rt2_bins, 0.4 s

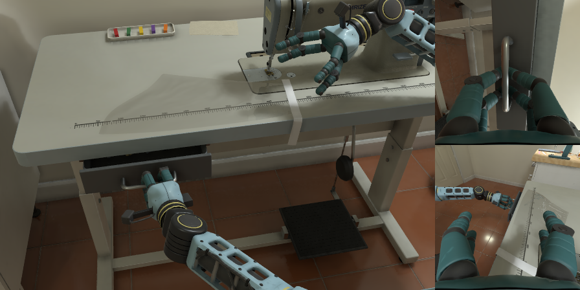R 533 -166 228, 44 83 -34, 89 -44 8, 112, tips 19 -66 131, 19 66 131, -19 66 131, -19 -66 131. L 721 121 24, 81 -52 -25, 18 -19 97, 0, tips 18 1 128, 19 -7 131, -19 -6 130, -19 3 128. Camera 239 581 680, 43 -63 -65, -83 -56 0

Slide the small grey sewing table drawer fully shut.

0 128 128 128 128 128 128 0 128 128 128 128 128 128 128 128 128 128 128 128 145 112 128 128 128 128 255 128 128 128 128 128 128 128 128 128 128 128 128
